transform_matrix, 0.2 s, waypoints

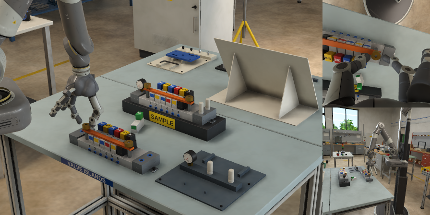R 384 104 109, 0 0 -100, -55 83 0, 33, tips 0 -29 176, 30 122 159, 0 27 178, -30 122 159. Base. Camera -142 -1549 938, 41 81 -42, 89 -46 -2
matrix: -0.834 -0.552 -0.002 0.384 -0.552 0.834 -0.002 0.104 0.002 0.000 -1.000 0.109; gripper: 0.033; thumb: 0.000 -0.029 0.176; index: 0.030 0.122 0.159; middle: 0.000 0.027 0.178; ring: -0.030 0.122 0.159
base: 0.000 0.000 0.000

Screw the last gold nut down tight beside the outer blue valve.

matrix: -0.499 -0.866 -0.002 0.384 -0.866 0.499 -0.003 0.104 0.003 0.000 -1.000 0.108; gripper: 0.034; thumb: 0.000 -0.029 0.175; index: 0.030 0.124 0.157; ring: -0.030 0.124 0.158
